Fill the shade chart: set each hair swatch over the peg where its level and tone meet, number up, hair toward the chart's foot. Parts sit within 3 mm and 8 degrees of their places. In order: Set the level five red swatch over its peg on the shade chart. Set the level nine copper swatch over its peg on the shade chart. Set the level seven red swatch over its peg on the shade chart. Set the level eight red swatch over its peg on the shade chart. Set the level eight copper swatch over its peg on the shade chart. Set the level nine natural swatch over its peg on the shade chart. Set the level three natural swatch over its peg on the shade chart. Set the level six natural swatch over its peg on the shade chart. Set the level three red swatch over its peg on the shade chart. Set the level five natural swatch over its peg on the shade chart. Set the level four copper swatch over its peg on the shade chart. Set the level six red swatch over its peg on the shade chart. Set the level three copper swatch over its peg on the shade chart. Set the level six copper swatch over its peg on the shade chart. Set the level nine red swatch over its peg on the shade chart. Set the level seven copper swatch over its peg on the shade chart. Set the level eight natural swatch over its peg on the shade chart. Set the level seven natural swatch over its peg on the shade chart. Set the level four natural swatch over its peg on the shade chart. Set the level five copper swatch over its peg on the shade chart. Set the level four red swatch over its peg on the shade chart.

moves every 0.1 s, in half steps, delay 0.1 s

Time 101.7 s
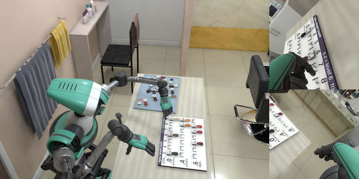C538 R503759457501600501599498510096t515488623i521606624m504606625r487607622l472604602e425767417 L549824593516599500491501600030t515484624i515423625m506456574r490460566l479461559e468789653

L478500607502486490500
L478500605502488490500e428476524
L478500605502486490500
L478500605502486490500
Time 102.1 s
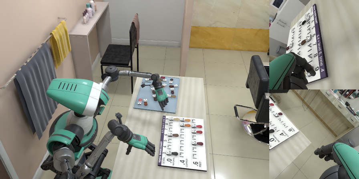C538 R503759457501600501599498510096t515488623i521606624m504606625r487607622l472604602e425767417 L544825617523597503481501598030t515484624i515423625m506456574r490460566l479461559e452782660

L477500606505486491500
L478500607505486491500
L479500606505486491500
L478500605505486491500
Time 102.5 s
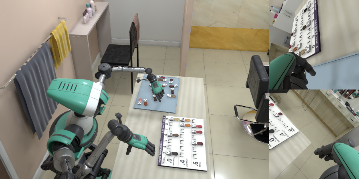C538 R503759457501600501599498510096t515488623i521606624m504606625r487607622l472604602e425767417 L540825640530595509470501596030t515484624i515423625m506456574r490460566l479461559e439778662

L478500605505486491500
L478500605505486491500
L478500605505486491500
L478500605505486491500
